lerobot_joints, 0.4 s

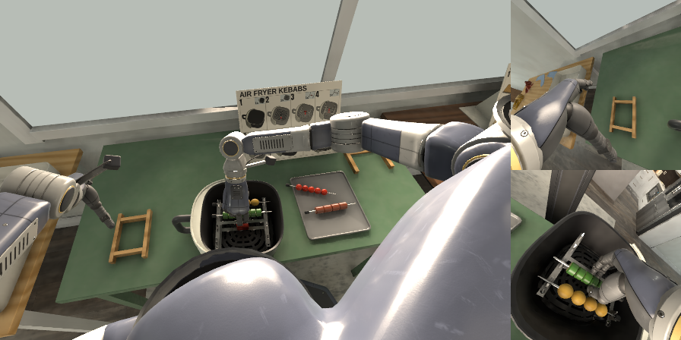R joints -3 58 -82 53 92 -83 -105, 394 70 895, 8 -1 -100, -90 43 -7, 20, tips 15 29 124, 23 64 125, 6 64 125, -10 43 56, -22 42 51. L joints 77 100 -109 100 67 -42 52, 503 403 1073, 0 0 -100, -97 -25 0, 96, tips 17 31 114, 23 -122 116, 4 -123 122, -14 -122 116, -34 -117 93. Torso joints 704. Base. Camera 79 195 1573, 53 -29 -80, -48 -88 0
{"right_j1.pos": -2.5, "right_j2.pos": 58.2, "right_j3.pos": -81.6, "right_j4.pos": 52.5, "right_j5.pos": 92.3, "right_j6.pos": -82.6, "right_j7.pos": -104.7, "right_grip.pos": 21, "right_thumb_x.pos": 14.7, "right_thumb_y.pos": 29.4, "right_thumb_z.pos": 123.8, "right_index_x.pos": 23.4, "right_index_y.pos": 64.0, "right_index_z.pos": 124.8, "right_middle_x.pos": 6.2, "right_middle_y.pos": 64.4, "right_middle_z.pos": 124.7, "right_ring_x.pos": -10.1, "right_ring_y.pos": 42.8, "right_ring_z.pos": 55.9, "right_little_x.pos": -21.8, "right_little_y.pos": 41.8, "right_little_z.pos": 50.7, "left_j1.pos": 76.9, "left_j2.pos": 99.8, "left_j3.pos": -109.0, "left_j4.pos": 99.6, "left_j5.pos": 66.6, "left_j6.pos": -41.9, "left_j7.pos": 52.1, "left_grip.pos": 100, "left_thumb_x.pos": 17.2, "left_thumb_y.pos": 30.6, "left_thumb_z.pos": 114.4, "left_index_x.pos": 23.3, "left_index_y.pos": -122.5, "left_index_z.pos": 116.0, "left_middle_x.pos": 4.3, "left_middle_y.pos": -122.8, "left_middle_z.pos": 121.7, "left_ring_x.pos": -14.0, "left_ring_y.pos": -122.3, "left_ring_z.pos": 115.7, "left_little_x.pos": -34.2, "left_little_y.pos": -116.6, "left_little_z.pos": 93.0, "t1.pos": 704.1, "forward.pos": 0.0, "left.pos": 0.0, "turn_left.pos": 0.0}

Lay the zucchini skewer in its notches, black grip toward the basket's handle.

{"right_j1.pos": -2.8, "right_j2.pos": 57.9, "right_j3.pos": -81.4, "right_j4.pos": 51.7, "right_j5.pos": 92.2, "right_j6.pos": -82.3, "right_j7.pos": -105.1, "right_grip.pos": 20, "right_thumb_x.pos": 15.2, "right_thumb_y.pos": 28.4, "right_thumb_z.pos": 123.9, "right_index_x.pos": 23.5, "right_index_y.pos": 64.2, "right_index_z.pos": 124.9, "right_middle_x.pos": 6.2, "right_middle_y.pos": 65.0, "right_middle_z.pos": 124.7, "right_ring_x.pos": -10.5, "right_ring_y.pos": 42.3, "right_ring_z.pos": 55.7, "right_little_x.pos": -21.2, "right_little_y.pos": 41.3, "right_little_z.pos": 51.5, "left_j1.pos": 76.9, "left_j2.pos": 99.8, "left_j3.pos": -109.0, "left_j4.pos": 99.5, "left_j5.pos": 66.6, "left_j6.pos": -41.9, "left_j7.pos": 52.1, "left_grip.pos": 100, "left_thumb_x.pos": 17.1, "left_thumb_y.pos": 31.5, "left_thumb_z.pos": 114.1, "left_index_x.pos": 23.1, "left_index_y.pos": -124.0, "left_index_z.pos": 114.1, "left_middle_x.pos": 4.5, "left_middle_y.pos": -122.3, "left_middle_z.pos": 122.1, "left_ring_x.pos": -14.0, "left_ring_y.pos": -122.1, "left_ring_z.pos": 115.8, "left_little_x.pos": -34.2, "left_little_y.pos": -116.7, "left_little_z.pos": 93.1, "t1.pos": 704.1, "forward.pos": 0.1, "left.pos": 0.0, "turn_left.pos": 0.0}
